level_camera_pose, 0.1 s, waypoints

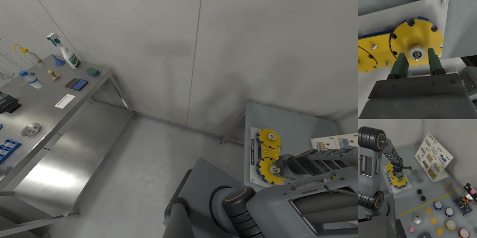R 500 648 93, -1 100 0, -31 0 -95, 47. Base. Camera 1600, 0 86 52, 100 0 0
R625662273499600500469500405047 B500500500

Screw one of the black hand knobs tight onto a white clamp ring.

R628657268499600500481500402058
